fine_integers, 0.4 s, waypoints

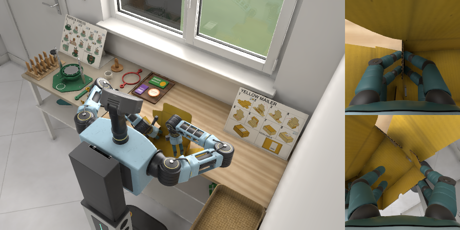R 388 -79 116, 10 -4 -99, -68 -73 -4, 70, tips 18 -43 131, 19 43 131, -19 44 131, -19 -43 131. L 457 104 49, 58 -1 -81, -2 -100 0, 0, tips 18 6 130, 19 -6 130, -19 -6 130, -19 6 130. Base. Camera -531 -607 1492, 59 36 -72, 55 -84 3
38837,-7897,11579,-29168,11518,-1769,6997,1832,-4270,13146,1857,4347,13123,-1857,4360,13131,-1857,-4268,13114,45679,10381,4897,29844,-316,9559,0,1835,604,13004,1857,-638,13044,-1857,-622,13046,-1857,622,13023,0,0,0

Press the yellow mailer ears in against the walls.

39293,-9705,11746,-30681,6458,-2325,6951,1917,-4311,13142,1857,4229,13112,-1857,4326,13132,-1857,-4316,13110,45724,10361,4793,29842,-334,9571,0,1835,-1499,11793,1857,2628,10669,-1857,2640,10669,-1857,-2567,10730,-5,-4,-2
